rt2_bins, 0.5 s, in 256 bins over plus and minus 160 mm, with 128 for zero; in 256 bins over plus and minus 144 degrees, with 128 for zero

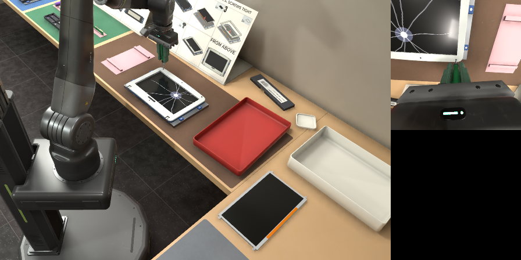R 335 403 82, 0 -1 -100, -76 65 -1, 17. Base. Camera 370 -765 900, 7 69 -72, 100 -4 5

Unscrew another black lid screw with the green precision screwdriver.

0 128 128 132 128 128 125 237 128 128 128
